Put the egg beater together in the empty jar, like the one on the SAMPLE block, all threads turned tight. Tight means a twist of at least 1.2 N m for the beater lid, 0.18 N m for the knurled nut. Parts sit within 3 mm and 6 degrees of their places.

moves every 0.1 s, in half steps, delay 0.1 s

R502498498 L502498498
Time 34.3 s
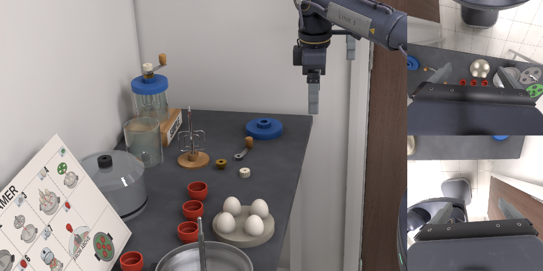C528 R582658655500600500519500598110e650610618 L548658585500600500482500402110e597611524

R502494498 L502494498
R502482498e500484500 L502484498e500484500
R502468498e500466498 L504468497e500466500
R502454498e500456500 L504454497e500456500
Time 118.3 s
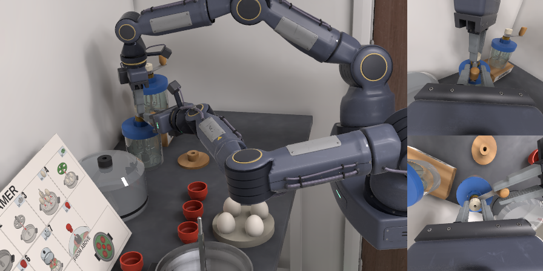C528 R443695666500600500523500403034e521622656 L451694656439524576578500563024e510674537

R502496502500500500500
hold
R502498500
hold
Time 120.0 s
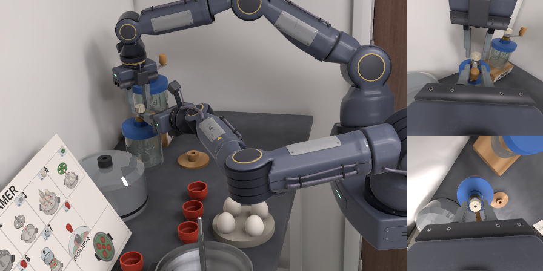C528 R443695667500600500586500552036e521623664 L451694656439525576578500563024e510674537

R504498499500388502500
R502498500500388502500
R502498498500386500500
R502498498500388500500
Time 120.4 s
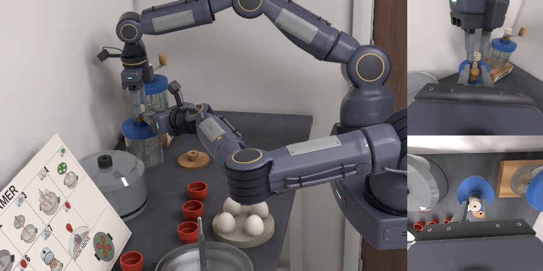C528 R443695667500600499509501600036e521623667 L451694656439525576578500563024e510674537

R504500499500388500500
R504498499500390502500
R504498499500386502500
R502498498500386502500
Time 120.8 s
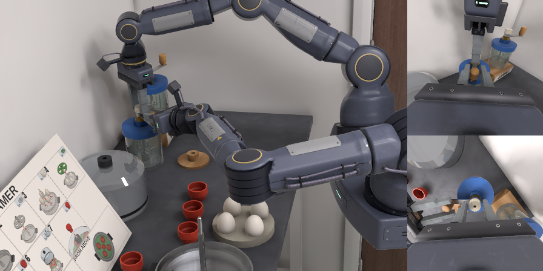C528 R443695667500600499433501575036e521625670 L451694656439525576578500563024e510674537

R502498498500386502500
R504498497502388502500
R504498499502388500500
R502498498500388500500
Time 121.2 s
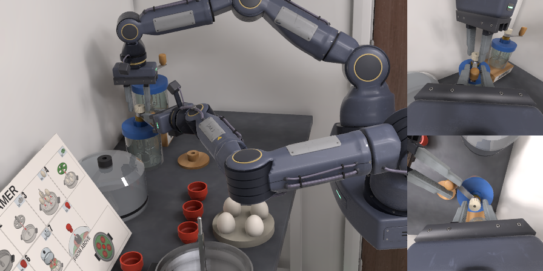C528 R443695667500600500400500500036e522626672 L451694656439525576578500563024e510674537

R502500500500388500500e497518515
R504498499500388502500
R504498499500386502500
R502498500500396502500
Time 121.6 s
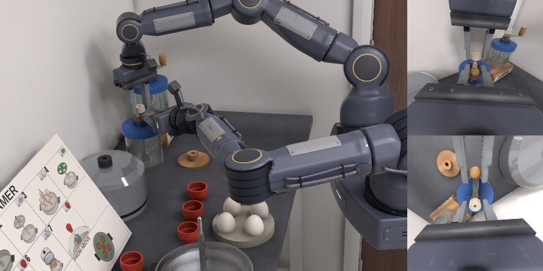C528 R443695667500600500433500426036e521628675 L451694656439525576578500563024e510674537

R502498498500432500500
hold
R504498497500496500500
R504498497500500500464
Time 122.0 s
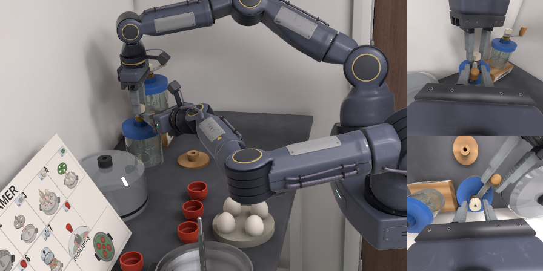C528 R443695667500600500477500403036e521629677 L451694656439525576578500563024e510674537

hold
hold
hold
hold
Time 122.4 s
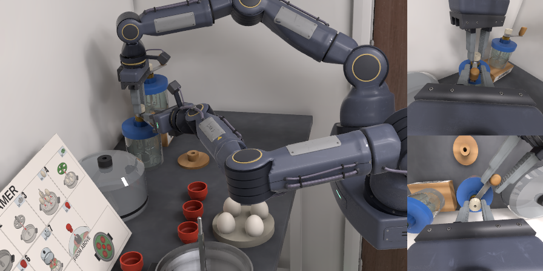C528 R443695667500600500477500403026e521629676 L451694656439525576578500563024e510674537

hold
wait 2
R502498500500546500500
R502498500500592500500
R504498497500612500500
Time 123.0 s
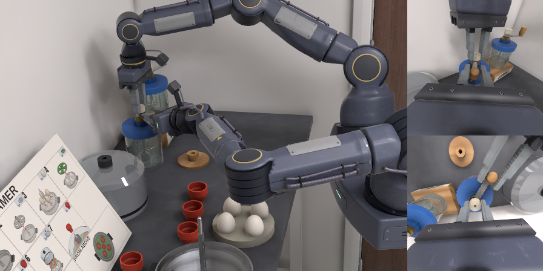C528 R443695667500600499456499410026e521629676 L451694656439525576578500563024e510674537

R504498497500614500500
R504498499500614500500
R502498500500614498500
R502498498500612498500
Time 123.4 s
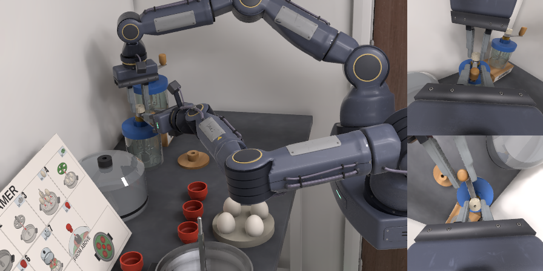C528 R443695667499600499407499462026e522626674 L451694656439525576578500563024e510674537

R504498497500614498500
R506498497500612500500
R504498497500612498500
R504498497500612498500
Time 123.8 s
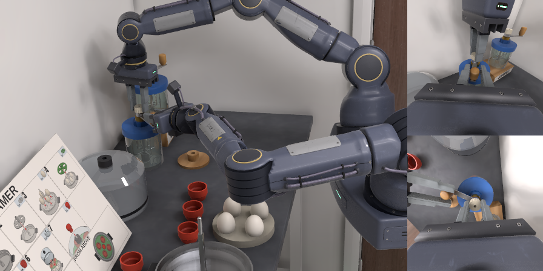C528 R443695667499600500415499552026e522625671 L451694656439525576578500563024e510674537

R504498497500614498500
R504498497498612498500
R504498497498612498500e495506493
R504500497498614498500
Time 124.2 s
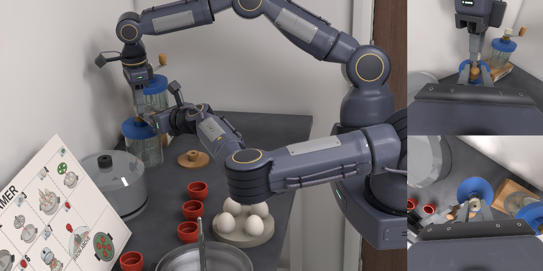C528 R443695667499600500471500596026e521624668 L451694656439525576578500563024e510674537

R506500497498612498500
R504500497498614500500
R504500497498614500500
R504500497498612500500
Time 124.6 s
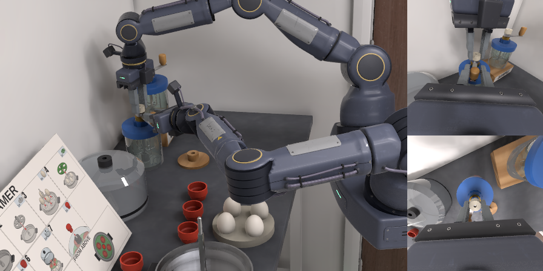C528 R443695667500600500552500585026e521623666 L451694656439525576578500563024e510674537

R502500498498612500500
R502500498498614500500
R502500498498614500500
R502500498498614500500
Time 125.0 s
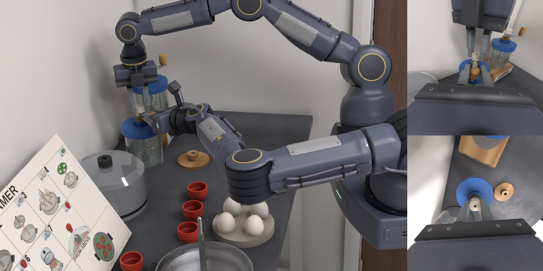C528 R443695667500600500600500509026e521622662 L451694656439525576578500563024e510674537

R502500498500612500500
R502500498500612500500
R504500497500614500500
R504500499498614500500
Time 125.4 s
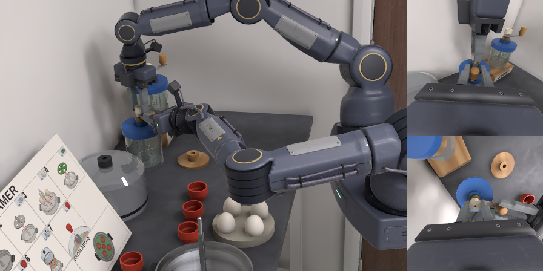C528 R443695667500600500574500433026e520622658 L451694656439525576578500563024e510674537

R504500499498606500510
R502500498500564500500
R502500498500524500500
hold
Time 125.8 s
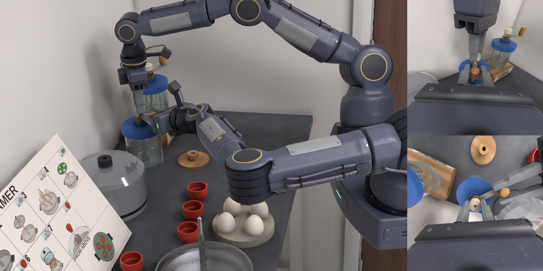C528 R443695667500600500524500403026e520622656 L451694656439525576578500563024e510674537

R504498501500500500500
R504496499
hold
hold
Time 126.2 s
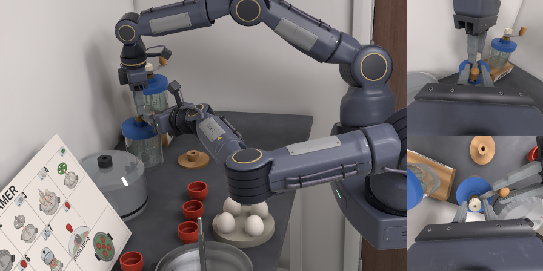C528 R443695667500600500522500402036e520622656 L451694656439525576578500563024e510674537

hold
R502498500500454500500
R502498500500408500500
R504498499500388500500
R504498499500386502500
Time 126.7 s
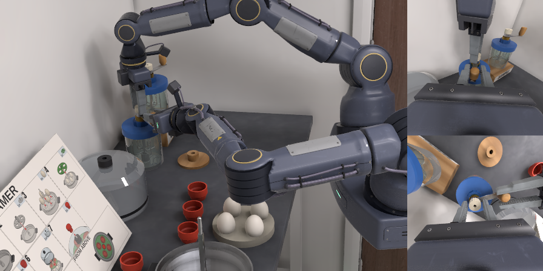C528 R443695667500600500552500414036e520622657 L451694656439525576578500563024e510674537

R502498500500388502500
R502498500500388500500
R504498499500386500500
R504498499500386500500
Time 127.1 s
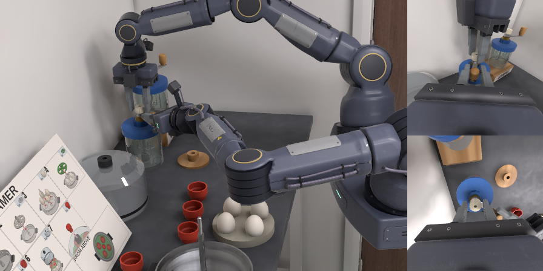C528 R443695667500600500598500480036e521622660 L451694656439525576578500563024e510674537

R502498500500388500500
R502498498500386500500
R504498497500390502500
R504498499500388502500
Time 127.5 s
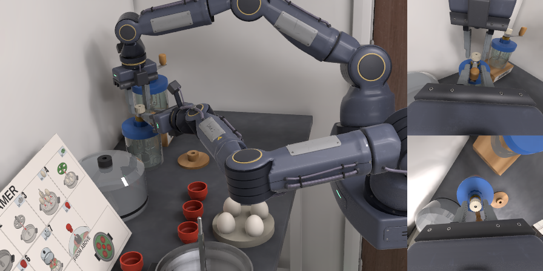C528 R443695667500600499580500560036e521623664 L451694656439525576578500563024e510674537

R504498497500386500500
R502498500500386500500e496516519
R502498500500388500500
R504498499500388502500
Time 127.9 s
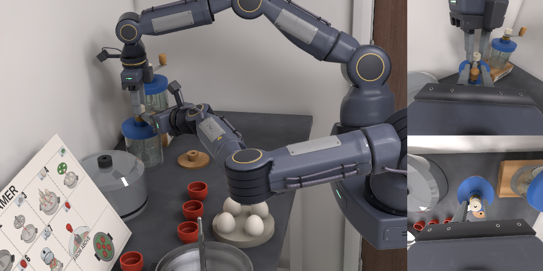C528 R443695666500600499519501598036e521624667 L451694656439525576578500563024e510674537

R504498497500388502500
R502498498500388502500
R502498498500386500500
R502498498500388500500
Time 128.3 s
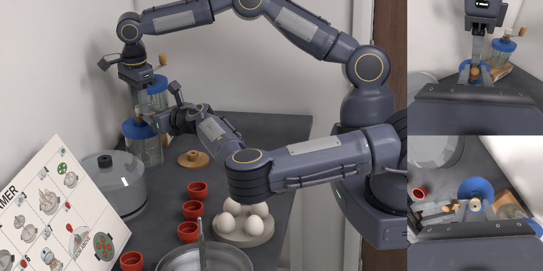C528 R443695667500600499433500574036e521625670 L451694656439525576578500563024e510674537

R504498499500388502500
R504498499500388502500
R504496499502388502500
R502498498502388502500
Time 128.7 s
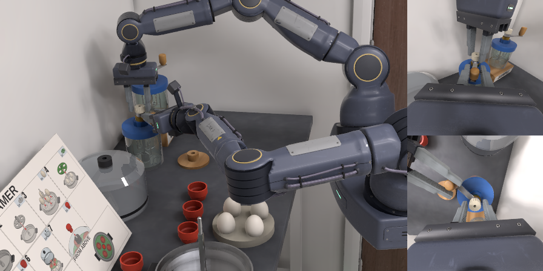C528 R443695667500600499401500511036e521626673 L451694656439525576578500563024e510674537

R502498498500388500500
R502498500500386500500
R504498499500386500500
R504498497500394502500
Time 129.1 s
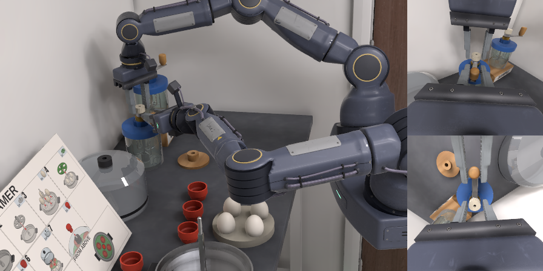C528 R443695667500600499425500434036e521628675 L451694656439525576578500563024e510674537

R504498497500434502500
R502498500500476500500
R502498500500496500500
R502498498500500500464
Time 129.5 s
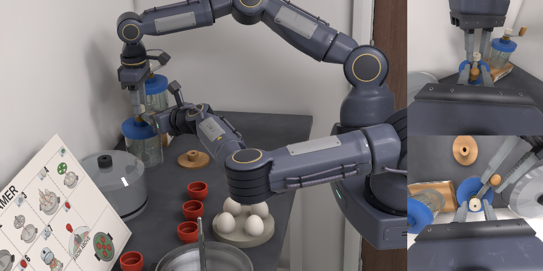C528 R443695667500600500476500403036e521629676 L451694656439525576578500563024e510674537

hold
hold
hold
hold
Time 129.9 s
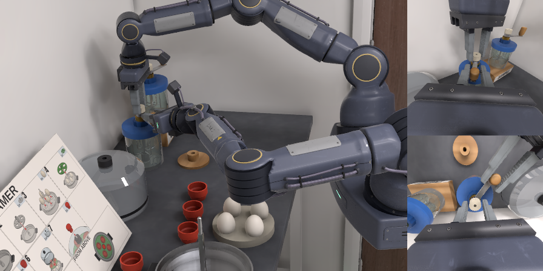C528 R443695667500600499477500403027e521629676 L451694656439525576578500563024e510674537

hold
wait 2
R504498497500546500500
R504498497500592500500
R504498497500612500500e496500493
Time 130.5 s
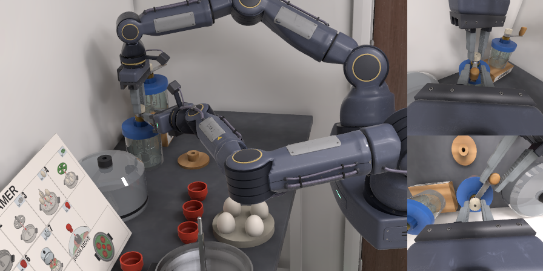C528 R443695667500600499465500406026e521628676 L451694656439525576578500563024e510674537

R504498497500614500500
R504498497500614498500
R504498497500614498500
R504498497500616498500
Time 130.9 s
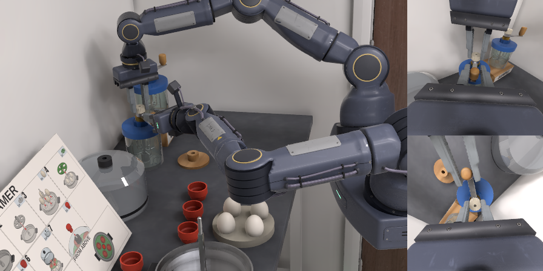C528 R443695667500600500408500462026e521627674 L451694656439525576578500563024e510674537

R504498497500614500500
R504498497500614500500
R504498497500616498500
R504498497498614498500
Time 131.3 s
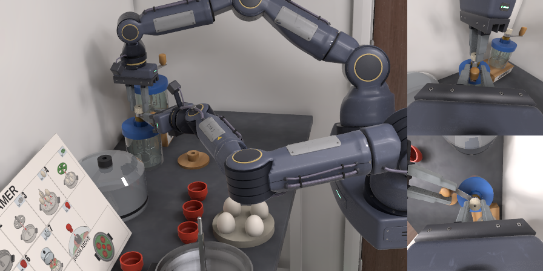C528 R443695667499600500410499543026e522625671 L451694656439525576578500563024e510674537

R504498497498612498500
R504498497498614498500
R504498497498612498500
R504498497500612498500
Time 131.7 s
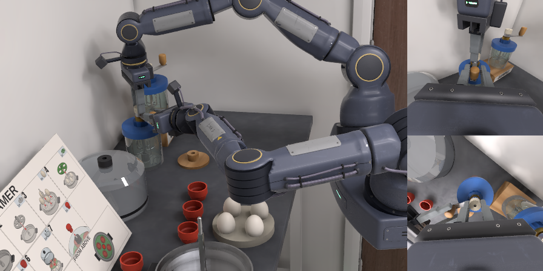C528 R443695667499600500472500596026e521624668 L451694656439525576578500563024e510674537

R504498497498612498500
R504498497498612498500
R504498497498614500500
R504498497498614500500
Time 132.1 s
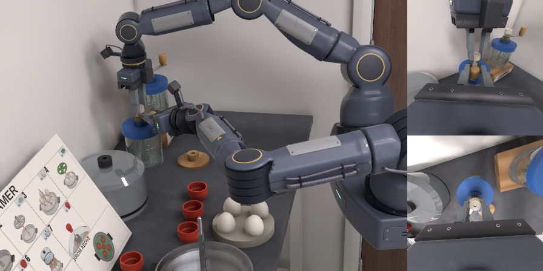C528 R443695667500600500542500591026e521623665 L451694656439525576578500563024e510674537

R504498497498612500500
R502500498500614500500
R502500498500614500500
R502500498500614500500
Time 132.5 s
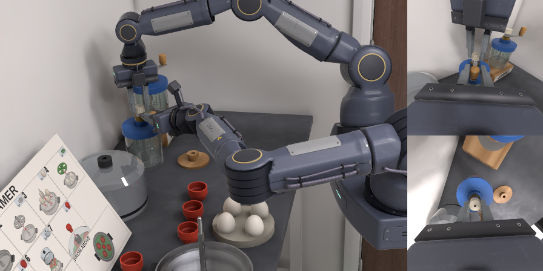C528 R443695667500600500598500519026e521622662 L451694656439525576578500563024e510674537

R504500499498614500500e496504493
R504500499498612500500
R504500499500614500500
R504500497500612498500
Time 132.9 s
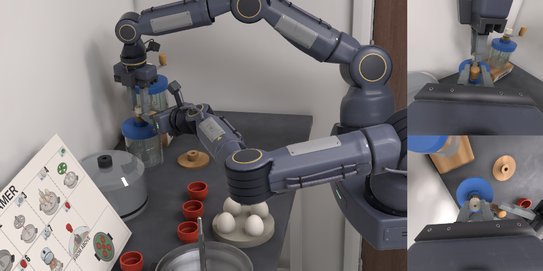C528 R443695667500600499580500440026e521622659 L451694656439525576578500563024e510674537

R504500497500604498510
R504500497500566500500
R504500497500524500500
hold
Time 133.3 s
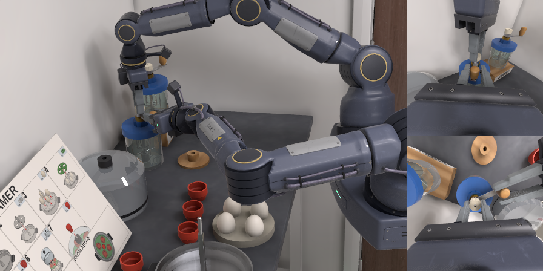C528 R443695667499600500523500403026e520622656 L451694656439525576578500563024e510674537

hold
hold
hold
hold
R502496500500454500500
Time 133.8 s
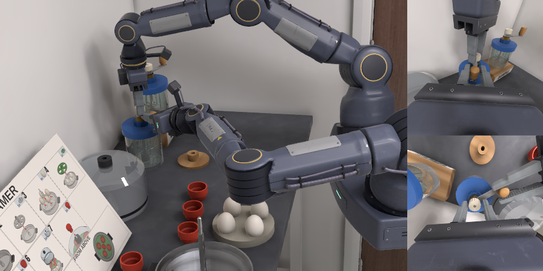C528 R443696666500600500521500402036e520622656 L451694656439525576578500563024e510674537

R502496500500408500500
R504498501500388500500
R504498499500388500500
R504498497500386502500
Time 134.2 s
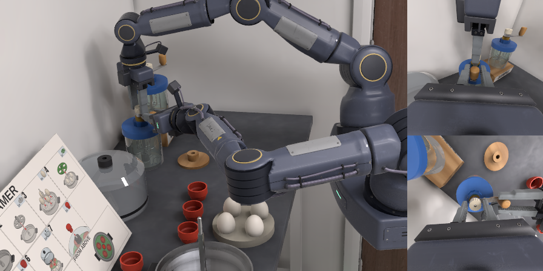C528 R443695667500600500568500427036e520622658 L451694656439525576578500563024e510674537

R502498498500386502500
R502498500500386500500
R502498500500386500500
R504498499500388500500
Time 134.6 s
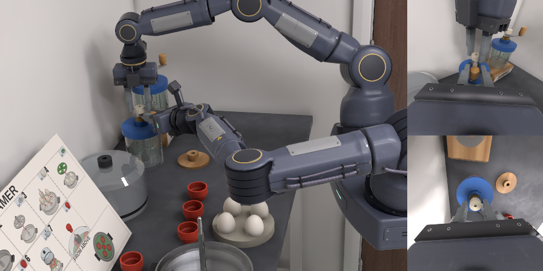C528 R443695667500600500600500502036e521622661 L451694656439525576578500563024e510674537

R504498497500386500500
R504498497500388500500
R502498500500386500500
R502498500500388502500
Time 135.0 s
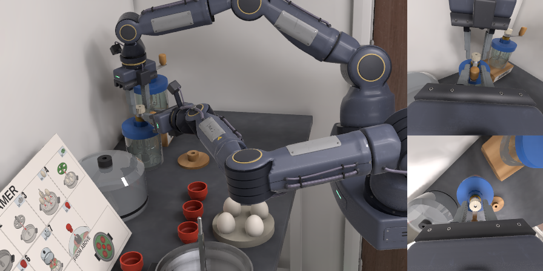C528 R443695667500600500573500568036e521623665 L451694656439525576578500563024e510674537

R504498499500386502500
R504498497500388500500
R504498497500386500500
R502498500500386500500
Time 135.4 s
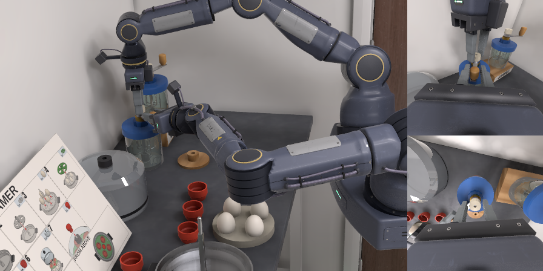C528 R443695667500600499489501599036e521624668 L451694656439525576578500563024e510674537

R502498500500386502500
R502498498500386502500
R504498497500388502500e497512517
R504498497500386500500
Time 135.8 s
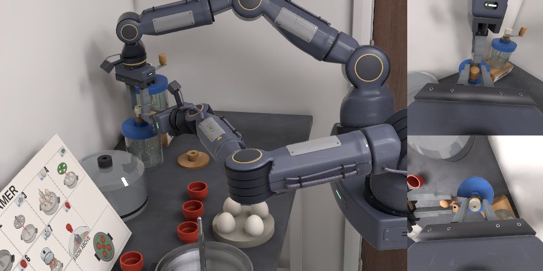C528 R443695667500600499419500559036e521625670 L451694656439525576578500563024e510674537

R504498499500386500500
R502498498500384502500
R502498498500386502500
R504498499500386502500
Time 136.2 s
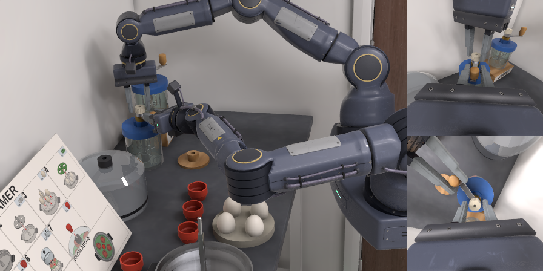C528 R443695667500600499400500490036e521627674 L451694656439525576578500563024e510674537

R504498499500388502500
R502498500500386502500
R502498498500394500500
R502498498502432500500
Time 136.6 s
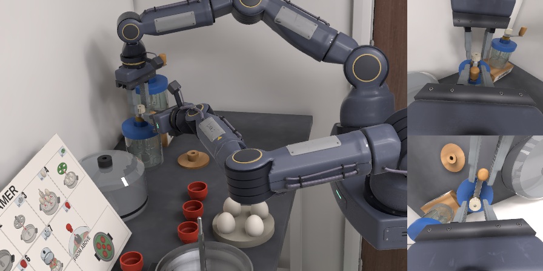C528 R443695667500600499449499414036e521628676 L451694656439525576578500563024e510674537

hold
R504498497500496502500
R504496499498500500464
hold
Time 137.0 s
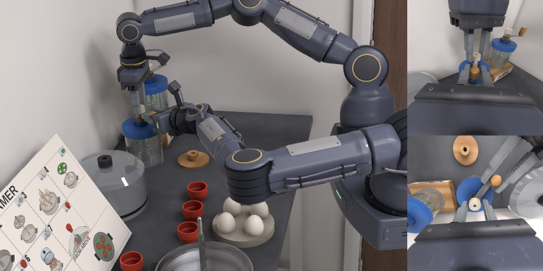C528 R443695666500600500477500403036e521629676 L451694656439525576578500563024e510674537

hold
hold
hold
hold
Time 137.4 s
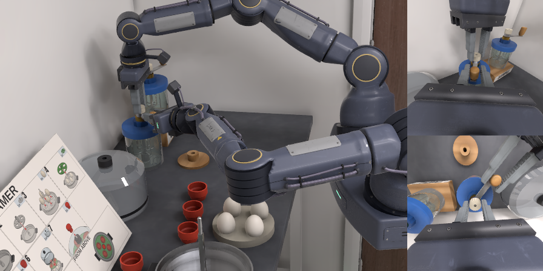C528 R443695667500600499477499403027e521629676 L451694656439525576578500563024e510674537

hold
hold
R502498498502546500500
R502500498502592500500
R502500498500614500500
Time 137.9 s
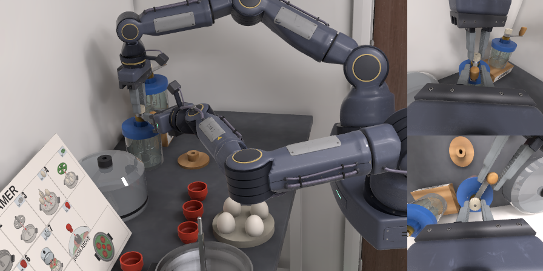C528 R443695667500600499456500410026e521629676 L451694656439525576578500563024e510674537

R504500499500614500500
R504500499500614500500
R504500497502614500500
R504500497500612498500e494504491
